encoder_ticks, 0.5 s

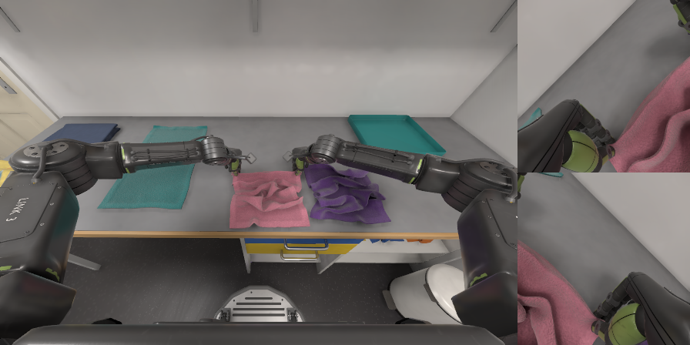R joints 79 42 -94 97 49 -56 58, 562 -149 836, 0 1 -100, 98 20 0, 1, tips 16 32 124, 21 47 125, 5 48 126, -13 47 122, -28 49 109. L joints 85 32 -102 97 48 -57 69, 556 86 836, 1 -1 -100, -98 20 -1, 0, tips 16 -36 124, 22 -49 125, 4 -49 126, -12 -47 122, -27 -50 110. Torso joints 380. Base. Head 0 49. Camera 103 -1 1346, 66 0 -75, 0 -100 0
2942,2524,981,3156,2601,1415,2706,1,16,32,124,21,47,125,5,48,126,-13,47,122,-28,49,109,3011,2417,883,3147,2590,1405,2833,0,16,-36,124,22,-49,125,4,-49,126,-12,-47,122,-27,-50,110,380,0,0,2048,2048,2602

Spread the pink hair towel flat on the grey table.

3009,2558,1007,3228,2653,1349,2702,0,22,77,99,18,23,111,5,35,118,-13,47,122,-27,50,109,3088,2449,906,3212,2651,1354,2824,0,21,-80,98,18,-24,111,5,-34,117,-12,-48,122,-27,-49,110,383,0,0,2048,2048,2602
